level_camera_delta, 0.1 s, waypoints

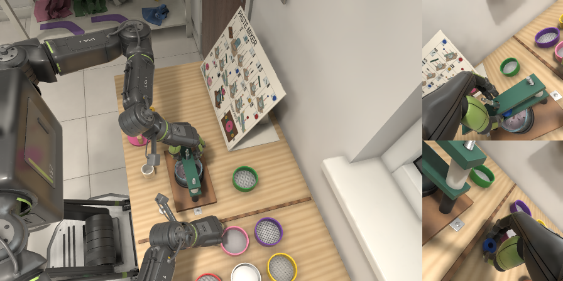R 3 894 235, -1 100 0, 91 0 42, 22, tips 15 29 124, 24 65 125, 6 66 125, -10 43 56, -22 42 51. L -53 772 428, 3 100 0, -96 2 -26, 33, tips 14 -22 124, 24 -70 126, 7 -70 126, -10 -43 56, -22 -41 51. Base. Camera 916, 2 85 53, 100 -2 0

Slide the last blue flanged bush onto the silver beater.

R500500501499499500486t500511497i500495499m500493498r500500500l501499501 L500499500501501500512t500507500i500492500m500493500r500502504l500501502 B500500500
